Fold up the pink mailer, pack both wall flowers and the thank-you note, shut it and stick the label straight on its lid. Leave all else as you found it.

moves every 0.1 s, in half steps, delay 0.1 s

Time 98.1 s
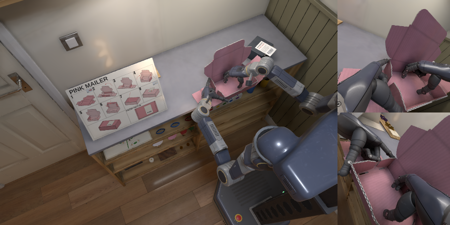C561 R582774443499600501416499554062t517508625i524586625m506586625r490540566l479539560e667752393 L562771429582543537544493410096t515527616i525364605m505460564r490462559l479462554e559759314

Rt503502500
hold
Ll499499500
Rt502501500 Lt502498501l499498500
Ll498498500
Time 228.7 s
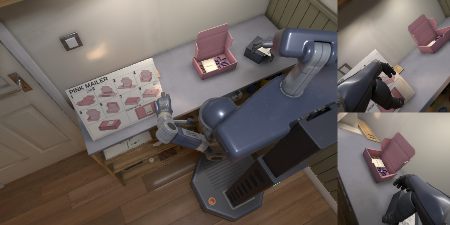C561 R621746467488599508419486557084t515498624i521597625m504596626r488597622l473594607e702670403 L493742392495590543509544411064t515493624i524413625m506414625r490460566l478461560e546760342

B497480497
B499489498
hold
hold
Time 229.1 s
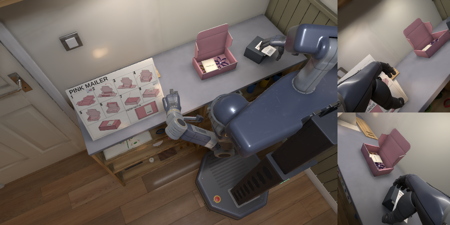C561 R629746469488599508420486558084t515498624i521597625m504596626r488597622l473594607e712670405 L501742395495590543508544410064t515493624i524413625m506414625r490460566l478461560e555760345

hold
hold
hold
hold
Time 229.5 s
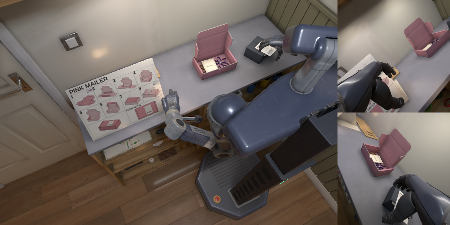C561 R629746469489599508420486558084t515498624i521597625m504596626r488597622l473594607e712671405 L500742394496590544509544410064t515493624i524413625m506414625r490460566l478461560e555760345

hold
hold
E502500
E519503
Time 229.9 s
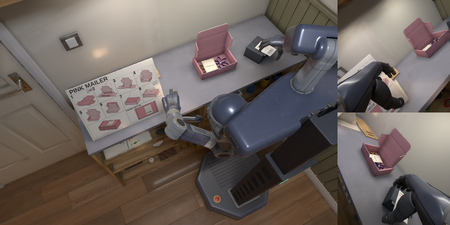C561 R629746469489599508420486558084t515498624i521597625m504596626r488597622l473594607e712671405 L500742395496590543509544410064t515493624i524413625m506414625r490460566l478461560e555760345

E548509
E577514
E592517
E585515
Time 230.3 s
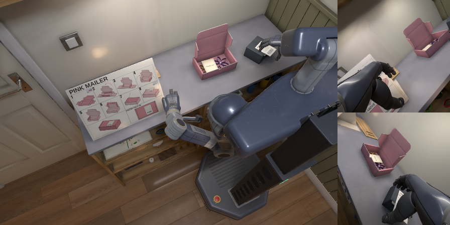C561 R629746469489599508420486558084t515498624i521597625m504596626r488597622l473594607e712671405 L500742395496590543509544410064t515493624i524413625m506414625r490460566l478461560e555760345

E557511
hold
hold
hold
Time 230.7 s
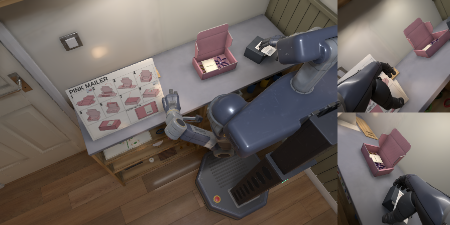C561 R629746469489599508420486558084t515498624i521597625m504596626r488597622l473594607e712671405 L500742395496590543509544410064t515493624i524413625m506414625r490460566l478461560e555760345

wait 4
Rt500499500i500501501m500501500r500499500
Rt500496500i501504500m501503500r500484499l499500500
Rt501493499i502507500m502507500r501457484l503471501
Rt501492499i502507499m502509500r502447460l506447482
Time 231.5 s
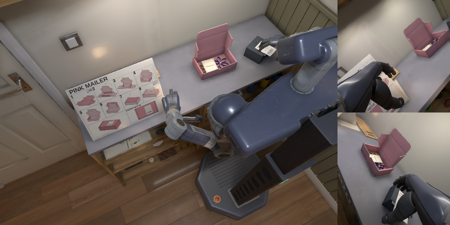C561 R629746469489599508420486558086t514496624i521598626m504597626r488593622l473593608e712671405 L500742395496590543509544410064t515493624i524413625m506414625r490460566l478461560e555760345

Ri502505499r502463451l506450459
Rt500497499r501485461l502474453
hold
Rr501499494l500501491
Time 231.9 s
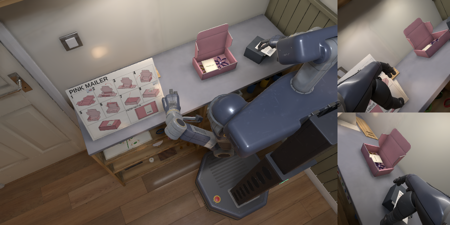C561 R629746469489599508420486558096t515489623i524605625m506606626r490540570l478537567e712671405 L500742395496590543509544410064t515493624i524413625m506414625r490460566l478461560e555760345

Rt500499500r501500498l501500498
Rl501500498 L503500503t500504500i500496500m500496500
Rr500500499 L517498536t500512500i500488500m500487500
L530498571t500519498i500482499m500481500
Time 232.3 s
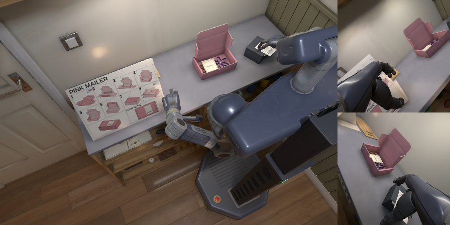C561 R629746469489599508420486558096t515487623i524605625m506606626r490540567l479538561e712671405 L501742396496590543509544410068t515495625i524411625m506412625r490460566l478461560e556760345

Rl500501499 L536498585500498500500t500515498
L537498588
L538496586502498501500
L538496586t500501500
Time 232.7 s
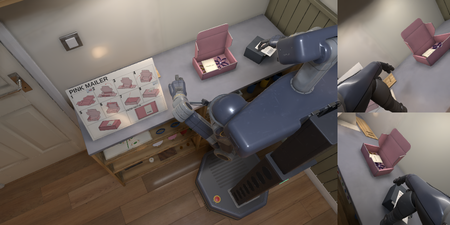C561 R629746469489599508420486558096t515488623i524605625m506606626r490540566l479539560e712671405 L508742413496590543509543410096t515511623i524395624m506395625r490460566l478461560e558760342

L542494585502498501500
L547490584504496501500
L553480577504494501500
L562474568504494501500
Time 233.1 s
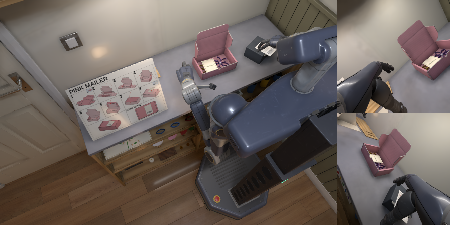C561 R629746469489599508420486558096t515488623i524605625m506606626r490540566l479539560e712671405 L518741434494590543511544411096t515512623i524395624m506394625r490460566l478461560e547761339

L568466559506494500500e400488538
L573462552506494500500e401480561
L574460548506492502500e417470587
L576458549508492500500e439464603
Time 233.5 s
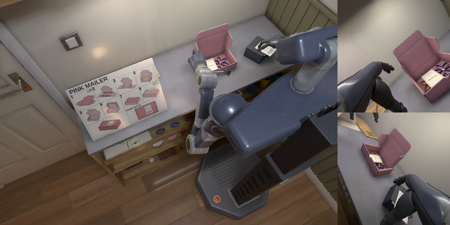C561 R629746469489599508420486558096t515488623i524605625m506606626r490540566l479539560e712671405 L533734447492589545515546413096t515512623i524395624m506394625r490460566l478461560e525758348

L569460555508492500500e463460608
L562466566508490500500e486456608
L548474578512490501500e500458594
L538482586514490502500e512464576
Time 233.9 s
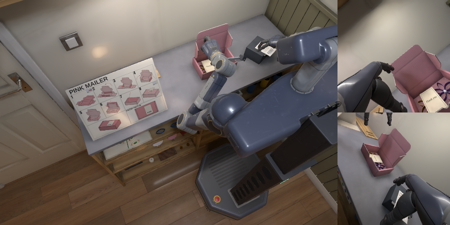C561 R629746469489599508420486558096t515488623i524605625m506606626r490540566l479539560e712670405 L548726461487586550521551417096t515512623i524395624m506394625r490460566l478461560e516749372

L528486591513488504500e518464570
L524490590512488503500e522464562
L520506576510490503500e521474543
L513520556510492503500
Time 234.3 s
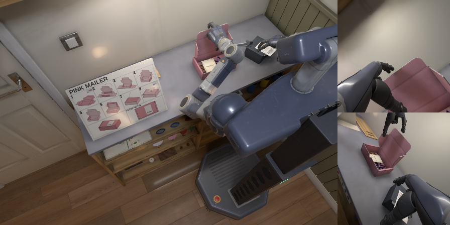C561 R629746469489599508420486558096t515488623i524605625m506606626r490540566l479539560e712670405 L554723479481581555526558423096t515512623i524395624m506394625r490460566l478461560e520741388

L506534529
L501540504
L499534487
L502522480
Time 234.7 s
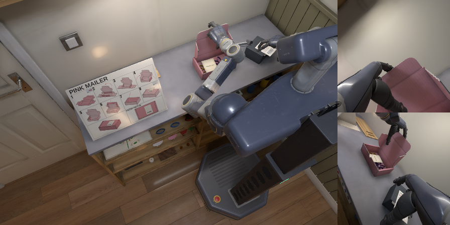C561 R629746469489599508420486558096t515488623i524605625m506606626r490540566l479539560e712670405 L556729487478579557528561426096t515512623i524395624m506394625r490460566l478461560e523741390

L508516473
L509516467i499502501
L510514465i499504501
L510514465i499505502
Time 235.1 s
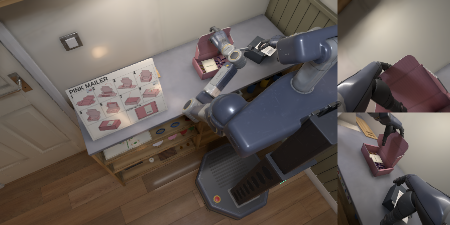C561 R629746469489599508420486558096t515488623i524605625m506606626r490540566l479539560e712670405 L558732481478578558528562427096t515512623i524390623m506394625r490460566l478461560e523744385

L510514465i499506502e501512484
L508514465i500505502e499510483
L510518465i500506502
L509518467
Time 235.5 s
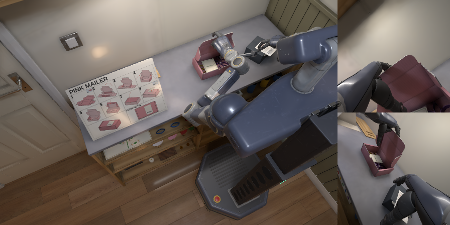C561 R629746469489599508420486558096t515488623i524605625m506606626r490540566l479539560e712670405 L561734474478578559528562427096t515512623i524393624m506394625r490460566l478461560e524747381

L509520467i500505501
L507520467
L507520467i500504501
L509520467i499506502
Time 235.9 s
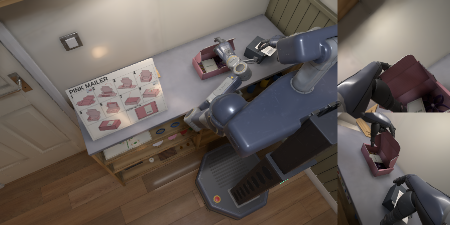C561 R629746469489599508420486558096t515488623i524605625m506606626r490540566l479539560e712670405 L563738468478578558528562427096t515512623i524397624m506394625r490460566l478461560e525750376

L509520469i499507502
L509522469i499507502
L509524469
L508526471i500504501
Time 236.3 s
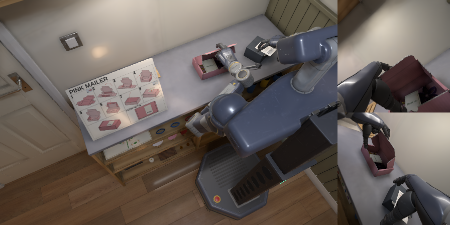C561 R629746469489599508420486558096t515488623i524605625m506606626r490540566l479539560e712670405 L565742462478579558528562427096t515512623i523402626m506394625r490460566l478461560e527754370

L506524473e504512472
L508524473496500499500
L510522480485500494500
L515520485472500490500
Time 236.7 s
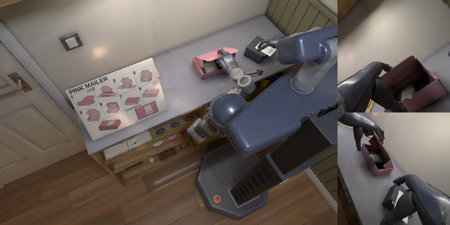C561 R629746469489599508420486558096t515488623i524605625m506606626r490540566l479539560e712670405 L567746457478579557528561426096t515512623i523402626m506394625r490460566l478461560e529756364

L512518487466500488500
L508520488466500488500
L503520490468500489500
L501522490472500490500
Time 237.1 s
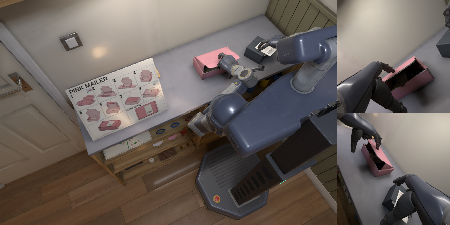C561 R629746469489599508420486558096t515488623i524605625m506606626r490540566l479539560e712670405 L570751454485591538532540415096t515512623i523403626m506394625r490460566l478461560e530754371

L500524492474500488500
L499526496476500489500
L499528498477500491500
L498526499481500495500i500499500
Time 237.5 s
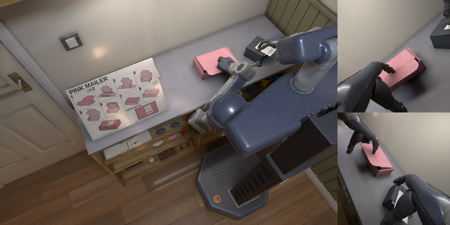C561 R629746469489599508420486558096t515488623i524605625m506606626r490540566l479539560e712670405 L571758451494598517535518408096t515512623i523405627m506394625r490460566l478461560e531753375

L498516499
L498504499497500497500i500498500
L499500498i500497499
L499500498500500500500i500497499
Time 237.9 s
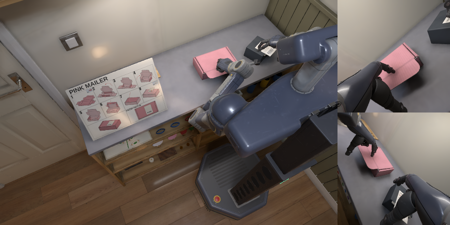C561 R629746469489599508420486558096t515488623i524605625m506606626r490540566l479539560e712670405 L571761451497599510535510407096t515512623i523405627m506394625r490460566l478461560e531752376

Li500496499
Li500498499
hold
Li500499500
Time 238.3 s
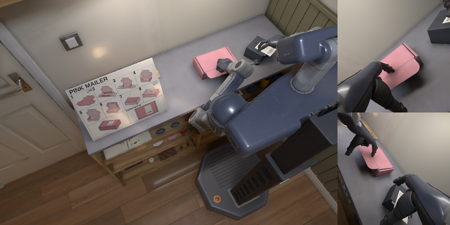C561 R629746469489599508420486558096t515488623i524605625m506606626r490540566l479539560e712670405 L571761451496599510535510407096t515512623i523402626m506394625r490460566l478461560e531752376

hold
Li501500500
hold
hold
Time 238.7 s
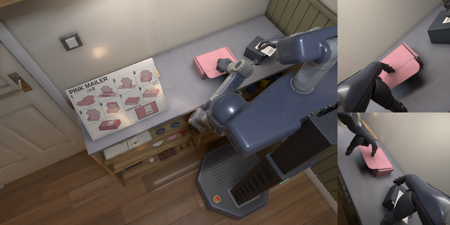C561 R629746469489599508420486558096t515488623i524605625m506606626r490540566l479539560e712670405 L571761451496599510535511407096t515512623i523401626m506394625r490460566l478461560e531752376

Li500501500
hold
Li500502501
Li500503501
hold
Li499504501
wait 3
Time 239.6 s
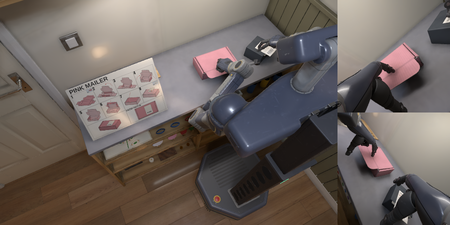C561 R629746469489599508420486558096t515488623i524605625m506606626r490540566l479539560e712670405 L571761451496599510535511407096t515512623i523403626m506394625r490460566l478461560e531752376

Li500502500
Li500501500
hold
Li500502501
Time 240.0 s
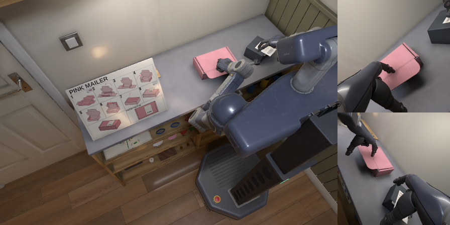C561 R629746469489599508420486558096t515488623i524605625m506606626r490540566l479539560e712670405 L571761451496599510535511407096t515512623i523404626m506394625r490460566l478461560e531752376

hold
Li500501500
hold
Li501499499
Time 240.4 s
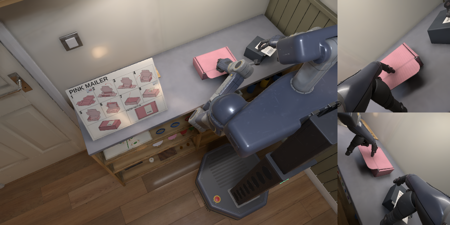C561 R629746469489599508420486558096t515488623i524605625m506606626r490540566l479539560e712670405 L571761451496599510535511407096t515512623i523404627m506394625r490460566l478461560e531752376

Li501499500
hold
hold
hold
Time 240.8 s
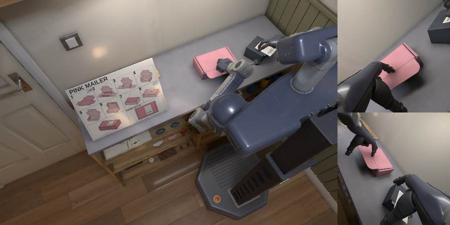C561 R629746469489599508420486558096t515488623i524605625m506606626r490540566l479539560e712670405 L571761451496599510535510407096t515512623i523402626m506394625r490460566l478461560e531752376

hold
hold
Li500499499
hold
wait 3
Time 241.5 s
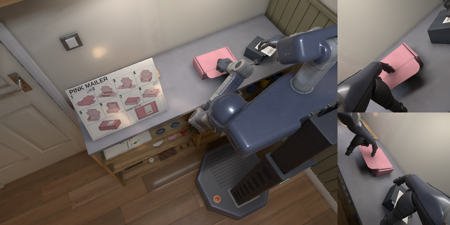C561 R629746469489599508420486558096t515488623i524605625m506606626r490540566l479539560e712670405 L571761451496599510535510407096t515512623i523402626m506394625r490460566l478461560e531752376

Li500501500
Li500502501
Li499502501
Li499503501
hold
Li500504501
Li500504501
hold
Li500502500
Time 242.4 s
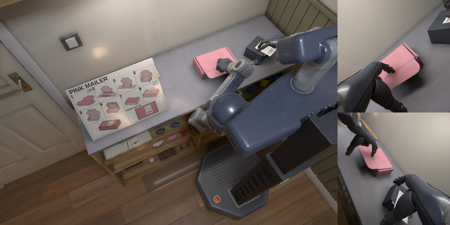C561 R629746469489599508420486558096t515488623i524605625m506606626r490540566l479539560e712670405 L571761451496599510535511407096t515512623i523404627m506394625r490460566l478461560e531752376

Li500501500
hold
Li500499500
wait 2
Li500501500
hold
Li501500500
Li500499500
hold
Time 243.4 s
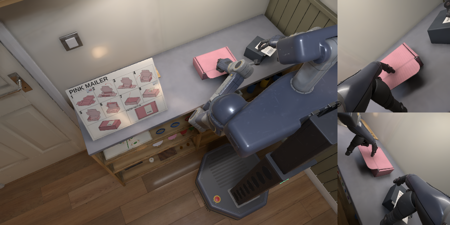C561 R629746469489599508420486558096t515488623i524605625m506606626r490540566l479539560e712670405 L571761451496599510535510407096t515512623i523404626m506394625r490460566l478461560e531752376

Li500499500
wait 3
Li500498499
hold
Re505522495
Re512548489 Li500501500
Re513570483 Li500502501
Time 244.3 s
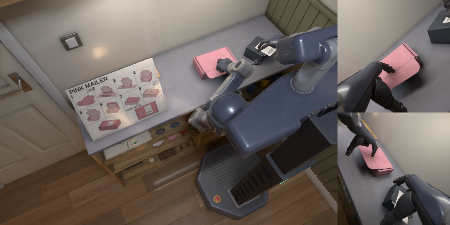C561 R629746469489599508419486558096t515488623i524605625m506606626r490540566l479539560e712672404 L571761451496599510535510407096t515512623i523402626m506394625r490460566l478461560e531752376

Re511580482
Re504582485 Li500502501
Re501582484 Li501500500
Re493584488 L499500498i501499499
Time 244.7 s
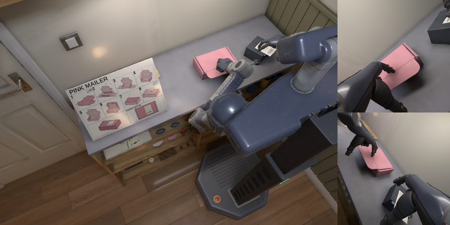C561 R629746469489599508420486558096t515488623i524605625m506606626r490540566l479539560e715689401 L571761451496599510535511407096t515512623i523404627m506394625r490460566l478461560e531752376

Re486586490 Li501498499
Re482584491 Li500499500
Re475582493 Li500499500
Re471580494
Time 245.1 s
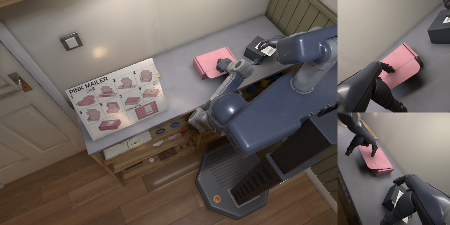C561 R629746469488599508420486558096t515488623i524605625m506606626r490540566l479539560e712707398 L571761451496599510535510407096t515512623i524402626m506394625r490460566l478461560e531752376

Re466578496 Li500501500
Re459576499 Li500502500
Re454572501 Li499503501
R482500503499504498500t500507502i500492501m500493500e460552524 Li499503501
